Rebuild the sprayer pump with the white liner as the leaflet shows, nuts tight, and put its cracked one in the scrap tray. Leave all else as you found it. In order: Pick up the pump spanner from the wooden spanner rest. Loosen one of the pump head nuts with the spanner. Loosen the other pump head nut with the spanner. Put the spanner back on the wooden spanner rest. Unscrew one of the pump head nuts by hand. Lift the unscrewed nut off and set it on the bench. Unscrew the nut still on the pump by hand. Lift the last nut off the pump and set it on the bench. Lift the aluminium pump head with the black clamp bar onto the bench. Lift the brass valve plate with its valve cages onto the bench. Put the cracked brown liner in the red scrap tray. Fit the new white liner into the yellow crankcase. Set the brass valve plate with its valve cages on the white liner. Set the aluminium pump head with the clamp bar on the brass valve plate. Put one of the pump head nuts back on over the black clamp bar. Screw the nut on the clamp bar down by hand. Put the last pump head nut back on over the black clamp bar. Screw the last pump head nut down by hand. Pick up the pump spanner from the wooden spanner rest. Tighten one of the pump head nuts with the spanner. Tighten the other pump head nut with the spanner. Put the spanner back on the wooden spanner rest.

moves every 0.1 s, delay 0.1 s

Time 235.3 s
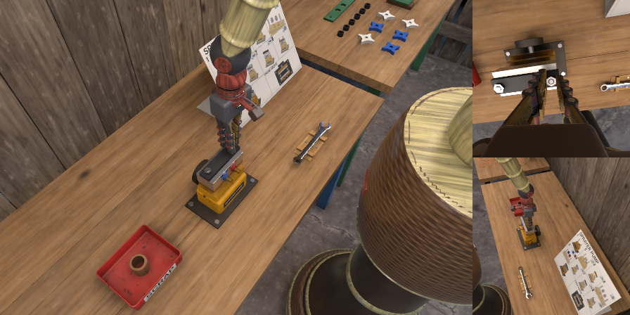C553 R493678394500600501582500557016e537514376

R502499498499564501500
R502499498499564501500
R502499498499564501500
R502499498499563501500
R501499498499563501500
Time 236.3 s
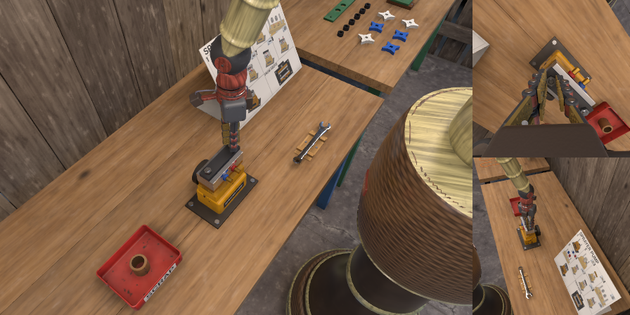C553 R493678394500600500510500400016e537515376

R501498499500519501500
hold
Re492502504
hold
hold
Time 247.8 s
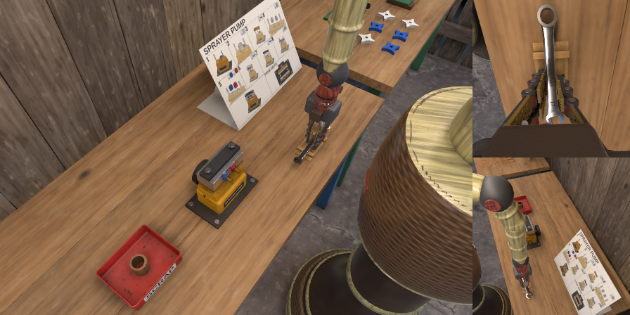C553 R558720431500600500420500560017e565547422

hold
hold
hold
R500498498
hold
R501498498
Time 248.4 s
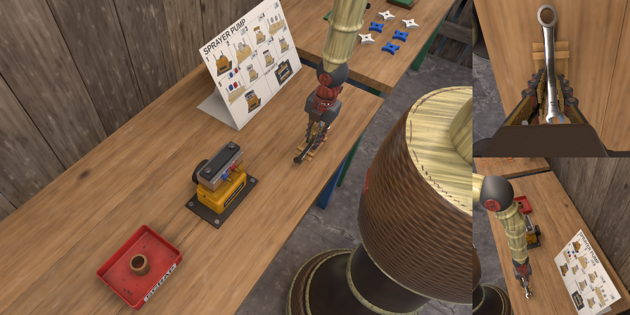C553 R558720431500600500420500560017e565547422

R501498498
hold
hold
R500488499
R500477498
R497470496500499500500
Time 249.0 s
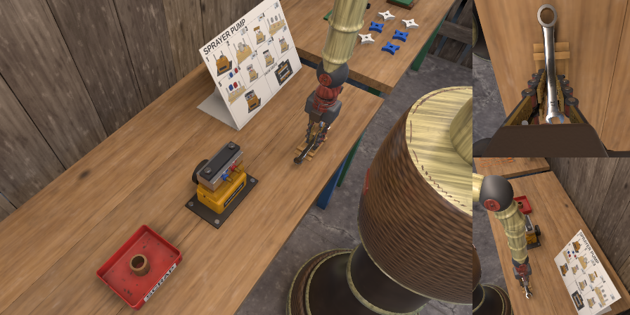C553 R558719431500600500420500560017e565546422

R494470489500497500500
R482471478500494500500
R472472466500492500500
R464473457500490500500
R461471453500488500500
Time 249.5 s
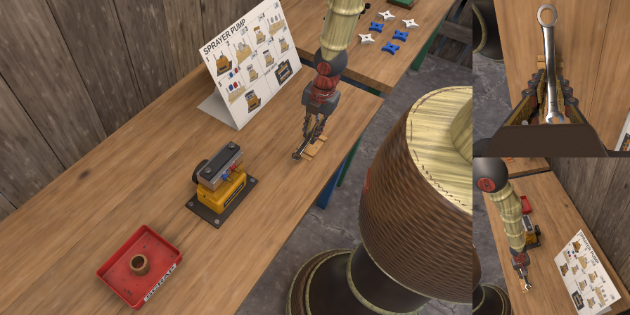C553 R551705424500600500416500554017e559532413

R459470451500487501500
R460471451499488501500
R461472451499488501500
R461472452499488500500
R464474456499488500500
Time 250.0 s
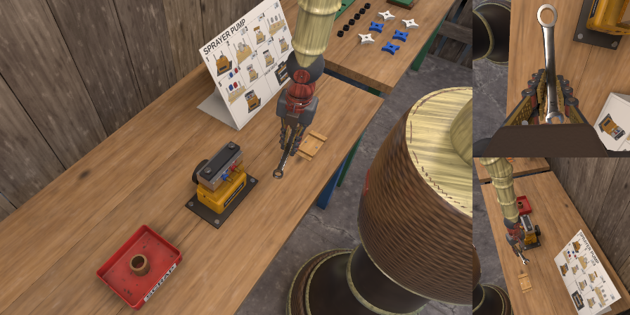C553 R531690401500600501407499536017e543518392

R468477459499490500500
R469479459499490501500
R466477456499489501500
R462478452499488500500
R459481449499488500500
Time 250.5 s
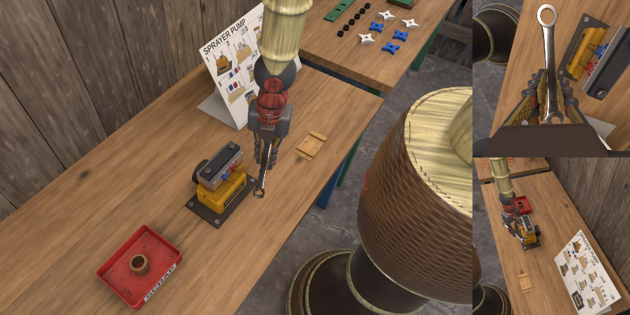C553 R513678380500600501402499518017e530506374

R456485449499487500500
R455491449499487501500
R458497453499488501500
R463500459499490501500
R473503470499493500500
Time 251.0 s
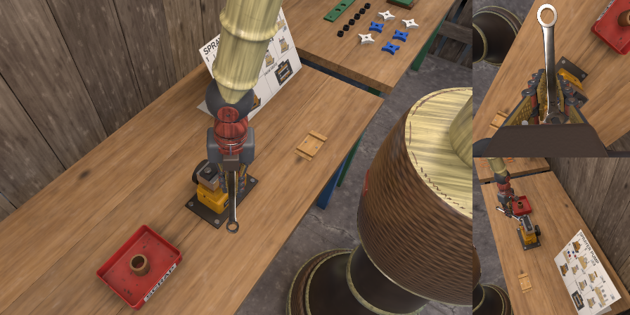C553 R492673355500600501400500496017e525504352

R484509483499496500500
R495512494
R499507499
hold
R501497500500500501500
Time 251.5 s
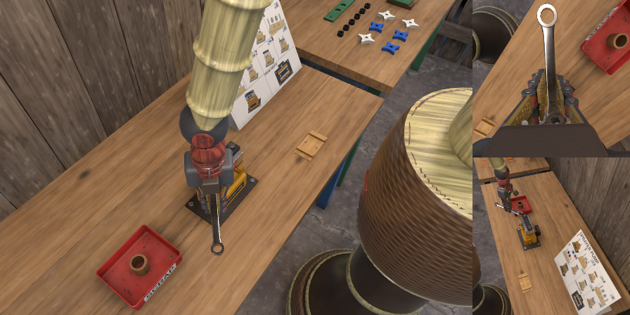C553 R484677346500600500401500490017e521509346

hold
hold
hold
hold
R501498502
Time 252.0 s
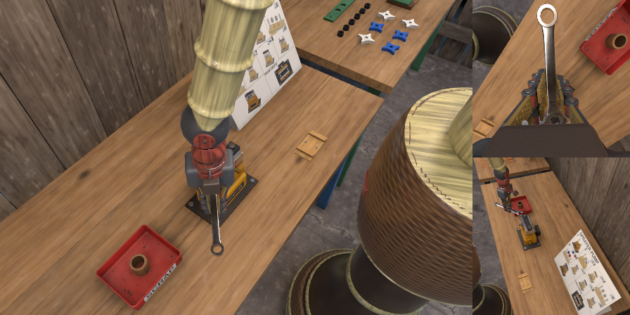C553 R484677346500600500401500490017e521509346

R501498503
hold
R502498502
hold
hold
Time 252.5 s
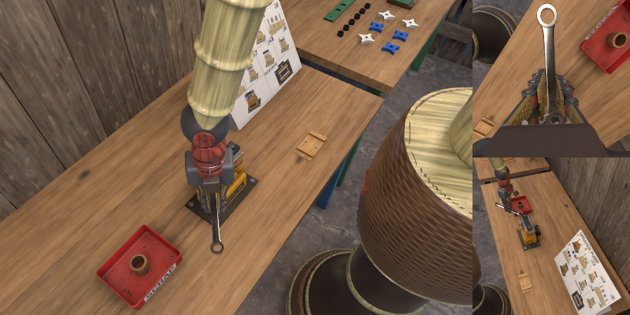C553 R484677347500600500401500490017e521509347

R500502501500501500500
R499506502500502500500
R499508503500502500500
R500506502
R501504502
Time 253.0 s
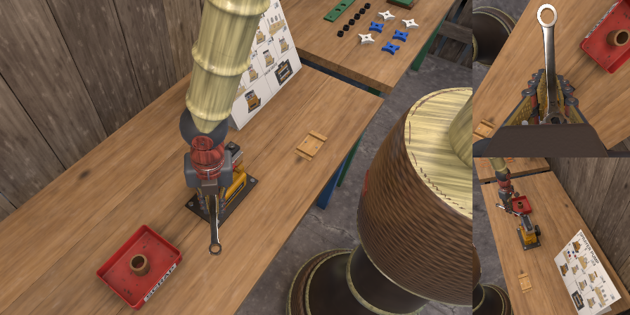C553 R483680347500600500400500492017e520511347

R501501503
R500499505
R499499507
R498498509
R497498510
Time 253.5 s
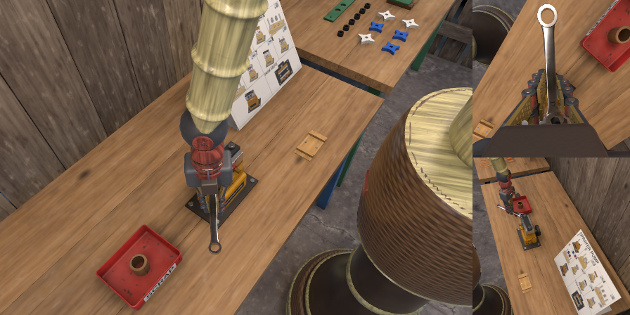C553 R483681349500600501400500492017e519513348

R497498510
R498498508
R499498505
R499498502499501500500
R495498500500507500500
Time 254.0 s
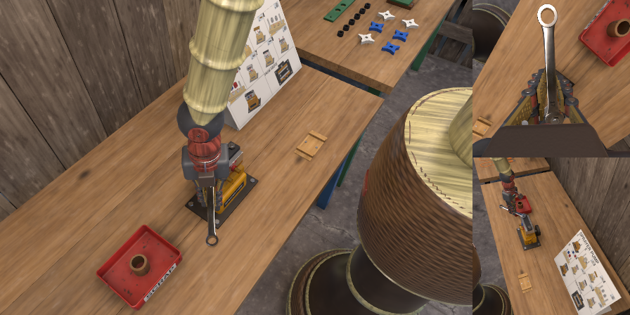C553 R481681353500600501400500492017e519513351

R489499500500514500500
R486499500500519501500
R485498501499520501500
R485498503499519501500
R485498504499520501500
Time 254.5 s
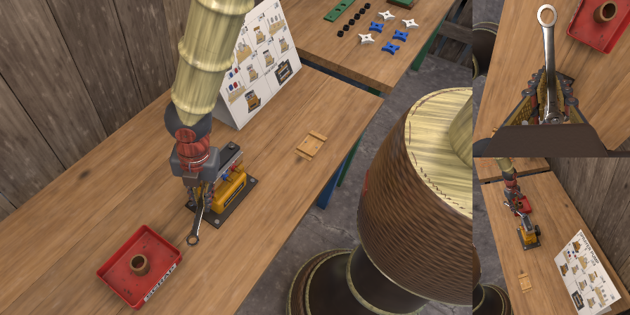C553 R475681353500600500402500519017e517515351

R485498505500520501500
R485498506500520501500
R485498507500520501500
R485498509500520502500
R486498510500520502500
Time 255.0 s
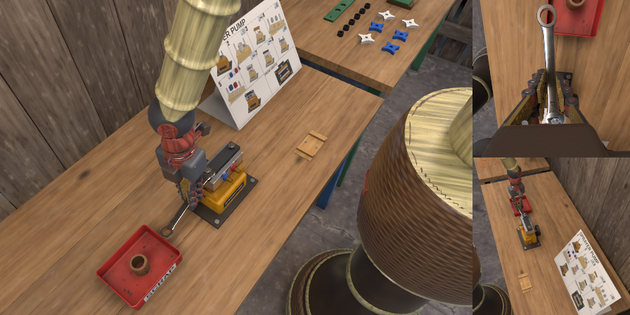C553 R468680355501600500416501554017e515518353

R486498511500520501500
R487499512500520501500
R487499513500521501500
R488498514500520501500
R489498515501520501500
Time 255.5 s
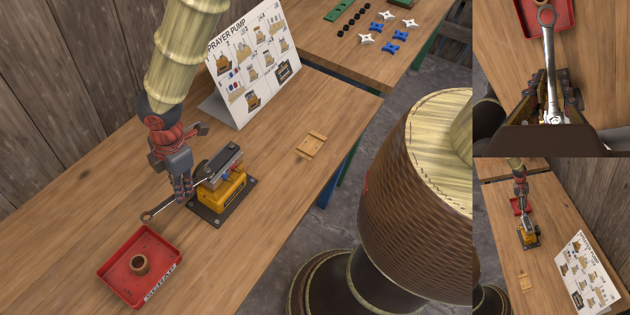C553 R463680359501600500436501577017e514520355

R490498517501521502500
R491498517501521501500
R492498518501521501500
R494498519501520501500
R495498520501520501500
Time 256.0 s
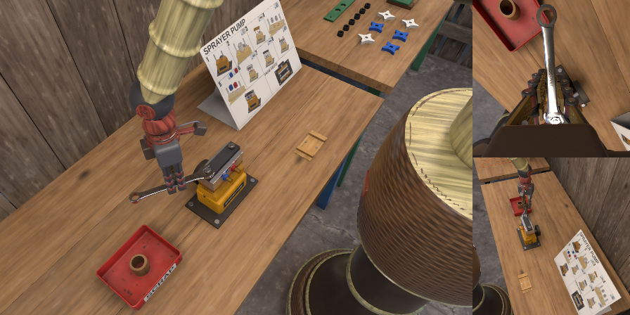C553 R458680366501600499468501595017e514522360

R496498521501521501500
R498498521501521501500
R499498521501521501500
R501498521501520501500
R502498522501521501500
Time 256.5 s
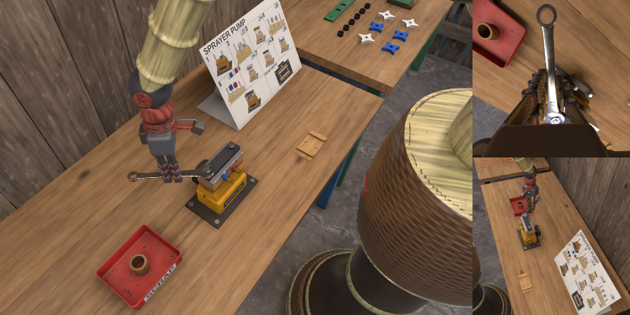C553 R457680372501600499499501600017e514523364

R504498522501521501500
R506498522501521501500
R507498522502521501500
R509498522502521500500
R511498522502521500500
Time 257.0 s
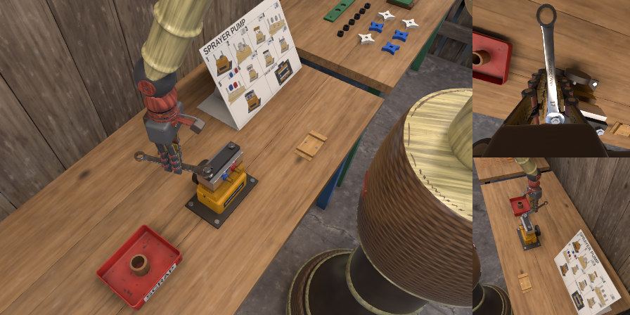C553 R457680380500600499532502595017e515523368

R512498520502520500500
R510498516502513500500
hold
R507498508502502499500
hold
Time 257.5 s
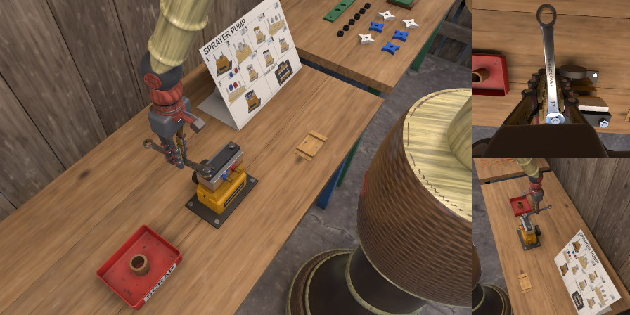C553 R459680384499600499551502586017e516522372

hold
R510499512501507499500
R512499515501512499500
R512499514501510499500
R510499510502505499500
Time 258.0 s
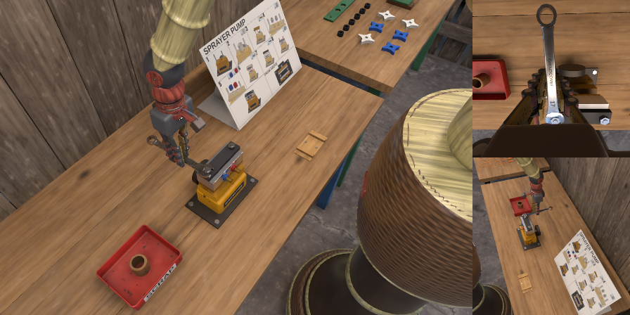C553 R460680386499600499559502581017e517522373

hold
hold
hold
R512500511502507499500
R515500514502512499500
R514500514502511499500
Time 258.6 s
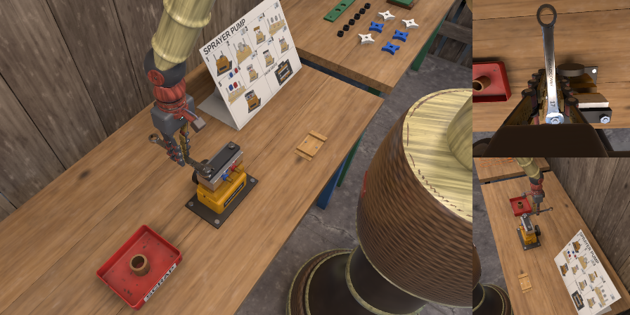C553 R461680386499600499562502578017e517522373

hold
R510500508
hold
hold
R514501510502507499500
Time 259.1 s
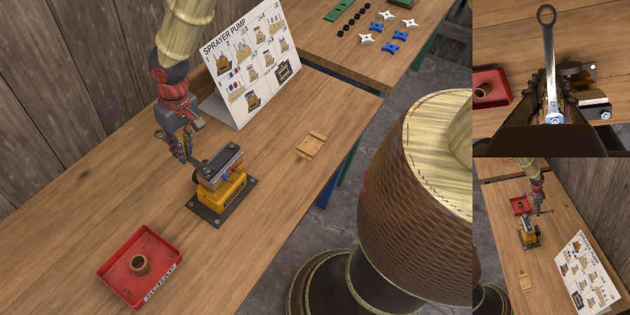C553 R462680388498600499569502572017e518521375

R517501513502512499500
R516501512501511499500
hold
R512501507502502498500
R511501507
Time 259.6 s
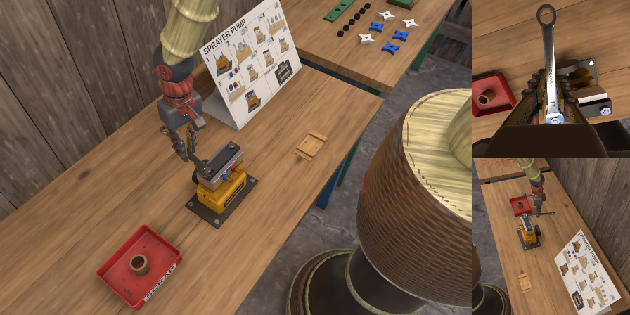C553 R463680390498600498576503564017e518521376

hold
hold
R515501510502507498500
R519502512502512498500
R519502511502511498500
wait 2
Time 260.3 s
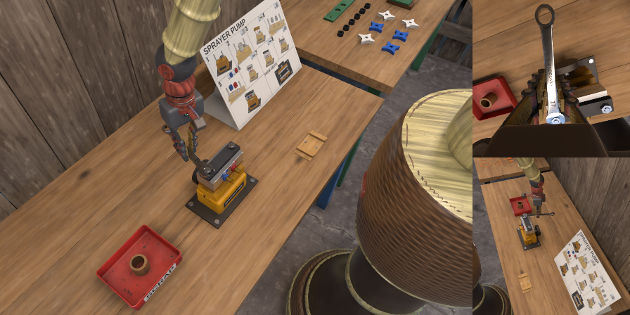C553 R464681390497600499580503560018e519520376

R513500507501503497500
R508500503501499497500
R504499500502496497500
R500498498501495497500
R495498500501494498500
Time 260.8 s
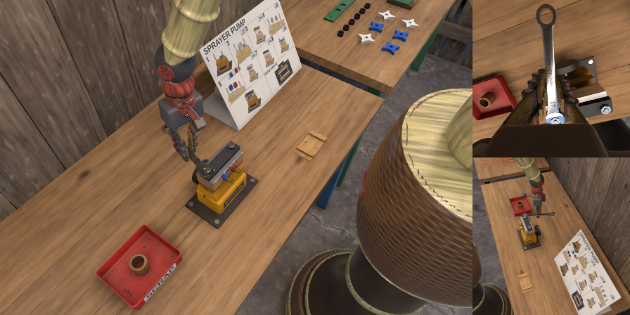C553 R464681390498600499579502562017e519520376

R491498503
R488496506
R490494507
R495485507500499500500
R502477508500499500500
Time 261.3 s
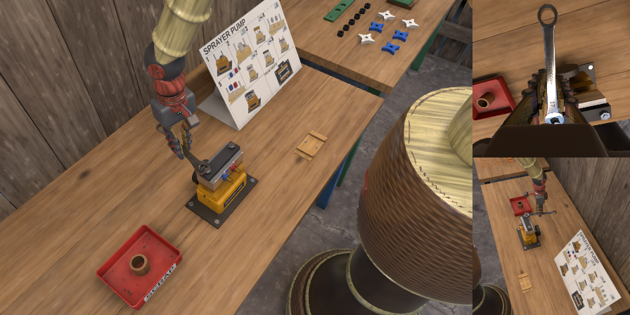C553 R460680392500600500575500566017e517523375

R514479518500497500500
R525489530500495500500
R530498539500494500500
R528501540500495500500
R520506529500496500500
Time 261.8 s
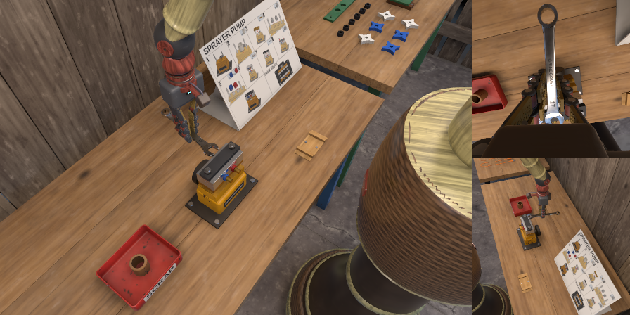C553 R466674402499600500571501570017e523517381

R512511515
R505509504
hold
R500497498501500500500
hold
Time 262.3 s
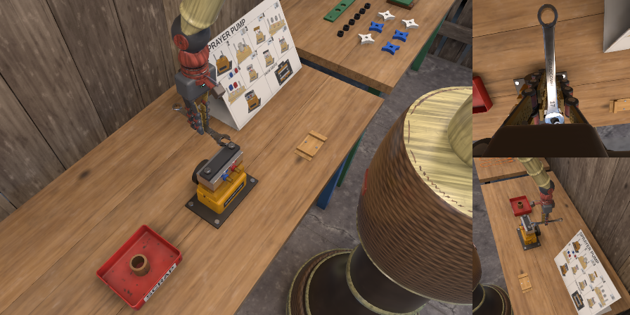C553 R472677411499600500568500573017e524519387

hold
hold
hold
hold
R501498499
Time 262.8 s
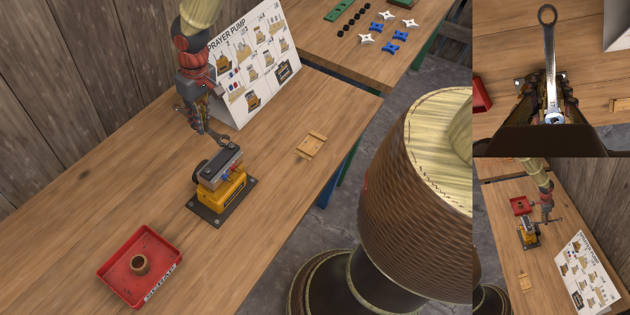C553 R472677410500600500569500573017e524519387

hold
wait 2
R501501500500499500500
R500504501
R501506501
R501505500
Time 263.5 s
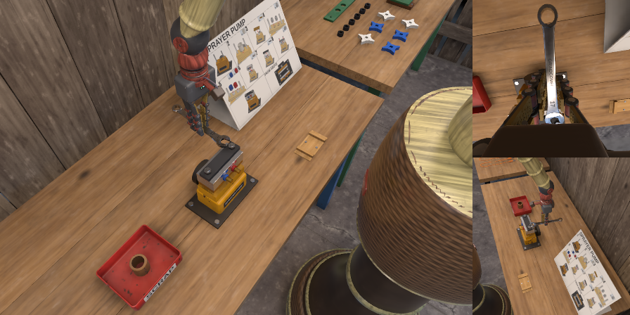C553 R471679410500600500568500573017e523520387

R503503499
R503500498
R505498497
R507498496
R509498496
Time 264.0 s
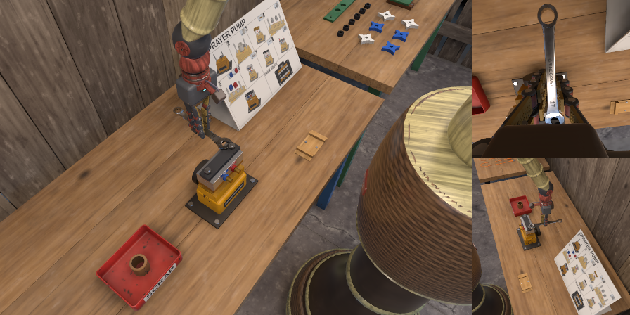C553 R472680410499600500568500573017e523521387

R512499495
R511498495
R509498495
hold
R503499500500501500500
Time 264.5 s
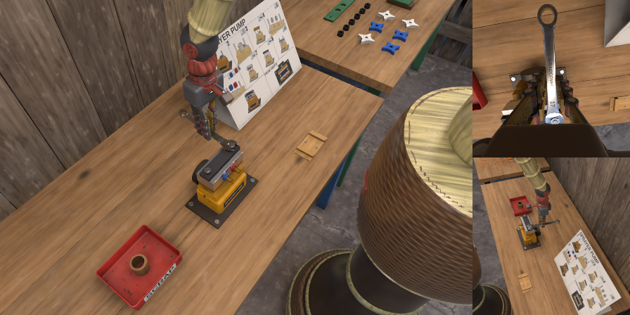C553 R476680408499600501568500573017e524519386

R506499503499508499500
R510499507500515500500
R513498509500519500500
R516498510500521500500
R517498510500522500500
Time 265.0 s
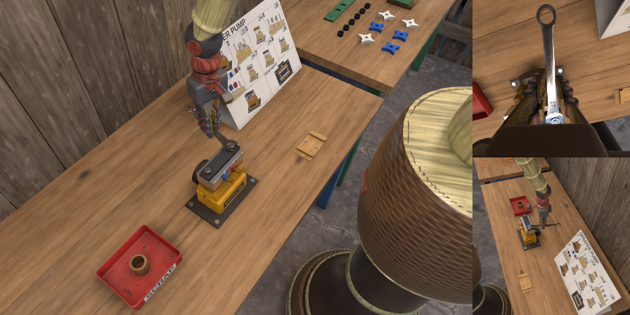C553 R479681410499600500580501560017e525519388

R518498509500522500500
R519498507500522499500
R520498506500522499500
R521498505500522499500
R521498504500522499500
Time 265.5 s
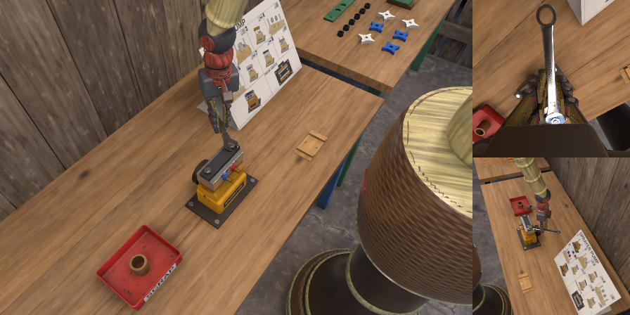C553 R485681414498600500596501529017e528517391

R521498502500522499500
R522498501500522499500
R522498499499522498500
R522499498499521498500
R522499496499521498500
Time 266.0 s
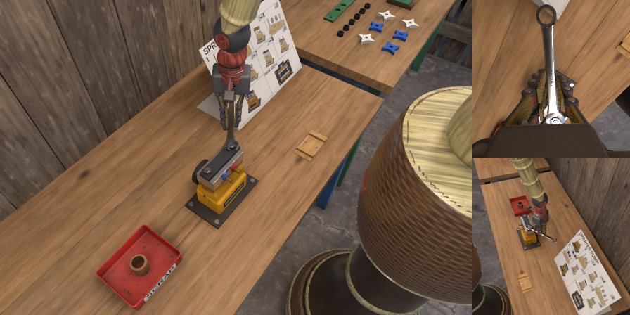C553 R493680416498600501600502494017e532515393

R522499495499522498500
R523499493499522498500
R522499492498522498500
R522499490498522498500
R522499489498523498500
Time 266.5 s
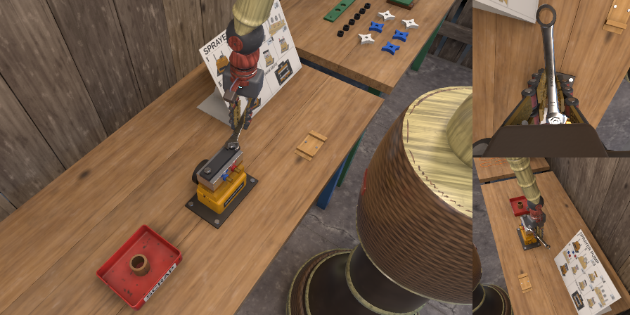C553 R500680414498600502593503462017e534513394

R522499487498523498500
R521499485498523498500
R520499484497523498500
R519499482497523498500
R518499481497523498500
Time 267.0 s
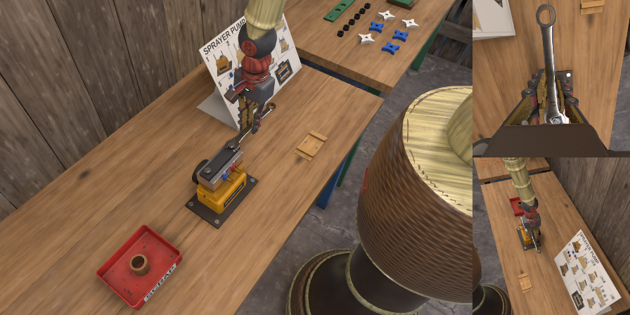C553 R506680411498600502574503433017e536511393

R517499479498523499500
R516499478497523499500
R514499477497523498500
R513499476497523498500
R511500475497523498500
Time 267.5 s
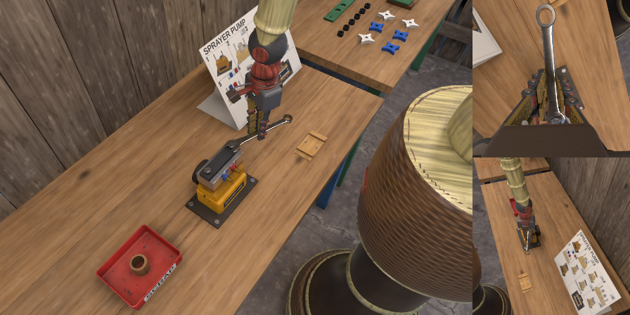C553 R511680405498600502547503412017e536509390

R509500474498522499500
R507500475498521499500
R505500480498514499500
hold
hold
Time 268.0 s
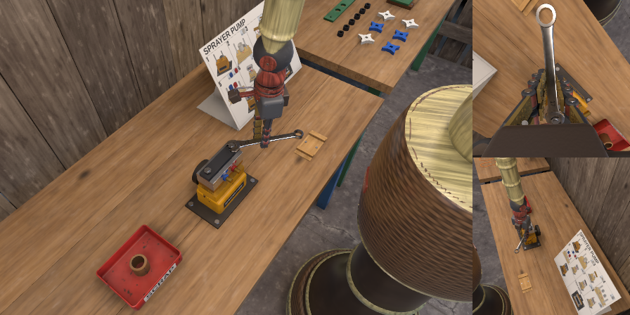C553 R514680399499600502518502402017e535509386

hold
R501500494498498499500
R500499499498496499500
R502499502499495499500
R505499505
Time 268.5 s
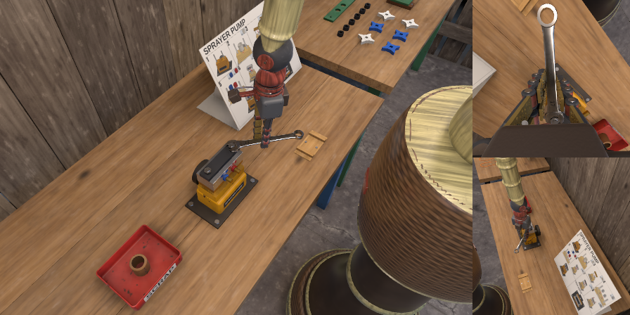C553 R514680399499600501520501402017e535509387

R510499507500496500500
R514497508
R512489506
R506480504500497500500
R497480505500491500500
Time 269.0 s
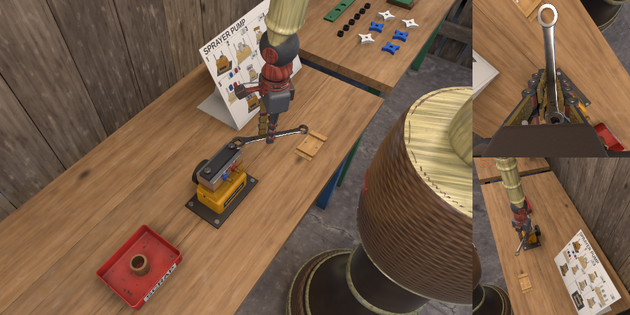C553 R518678402499600500524501403017e538508390

R489486509500483499500
R481493516500472499500
R473496523500461500500
R470498528500454500500
R469498529500452500500
